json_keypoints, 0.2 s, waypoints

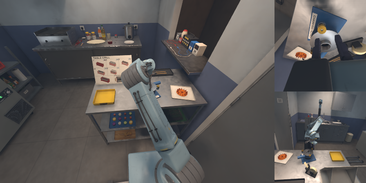R 646 36 1030, 0 0 -100, 66 75 0, 35. Base. Head -6 44. Camera 22 177 1581, 71 -7 -70, -10 -100 0
{"arm": {"points": [645.4, 35.4, 1150.4, 627.6, 14.9, 1030.2, 664.1, 56.6, 1030.5]}, "base": [0.0, 0.0, 0.000], "head": [-0.098, 0.772]}

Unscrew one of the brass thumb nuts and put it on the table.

{"arm": {"points": [643.8, 39.5, 1137.4, 625.3, 19.7, 1017.2, 663.2, 60.2, 1017.5]}}
